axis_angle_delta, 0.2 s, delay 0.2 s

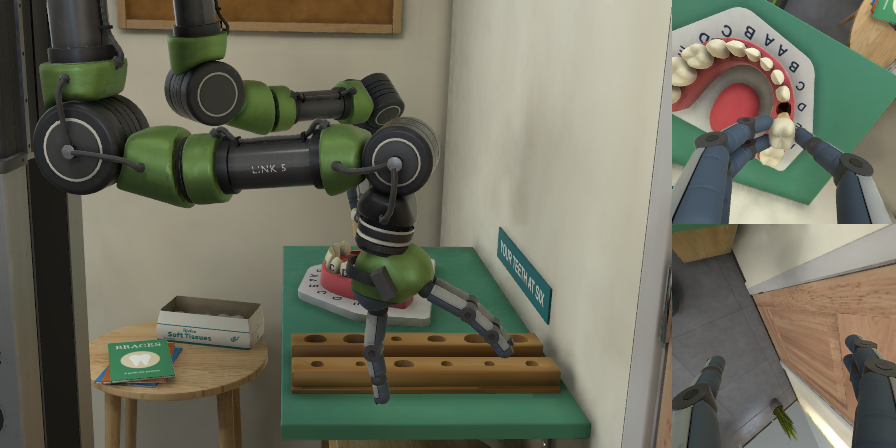R 488 -264 169, 50 -5 -87, 86 -9 50, 126, tips 0 -75 146, 12 74 147, -12 74 147. L 331 520 133, 0 0 -100, -48 88 0, 20, tips 0 18 145, 12 -20 146, -12 -19 146. Base. Camera 473 -1195 581, -10 96 -27, 99 11 2

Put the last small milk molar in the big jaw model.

right position: 0.0 0.0 0.0; index: 0.0 0.0 0.0; middle: 0.0 0.0 0.0
left position: -0.1 0.2 -3.8; rotation: -1.00 -0.07 -0.01 0.5; gripper: 0.6; thumb: 0.0 -0.9 -0.3; index: 0.0 0.7 -0.2; middle: 0.0 0.8 -0.3
base: 0.0 0.0 0.0
